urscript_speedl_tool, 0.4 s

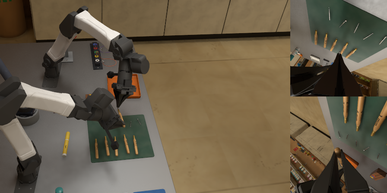R -6 1031 987, 49 63 60, -68 71 -20, 10. L -28 1025 1092, -5 82 -57, 94 23 26, 1. Camera 1133, 5 66 75, 100 -8 0

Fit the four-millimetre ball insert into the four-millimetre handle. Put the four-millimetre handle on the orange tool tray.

speedl(in_tool([0.001, -0.002, -0.001, 0.00, 0.01, 0.00]), a=5) # right
rq_move(255) # right
speedl(in_tool([-0.006, 0.002, 0.001, 0.00, -0.01, 0.00]), a=5) # left
rq_move(255) # left
